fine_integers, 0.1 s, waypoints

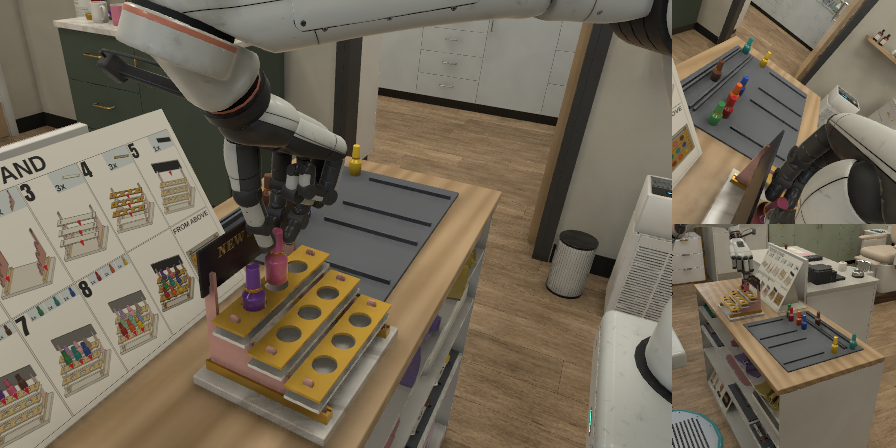R 595 205 190, 0 -1 -100, -9 -100 1, 6, tips 21 52 177, 34 78 178, 9 80 178, -15 61 79, -31 59 72. Base. Camera 299 673 509, 36 -79 -49, -90 -44 4
59482,20515,19011,31327,-1420,13,593,2077,5179,17684,3362,7781,17799,889,8024,17802,-1463,6090,7915,-3125,5945,7213,0,0,0

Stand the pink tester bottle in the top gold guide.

59447,20524,18532,31421,-1300,73,0,2014,6282,17369,3256,7334,17603,858,7316,17491,-1498,6139,7859,-3043,5909,7250,87,82,-1
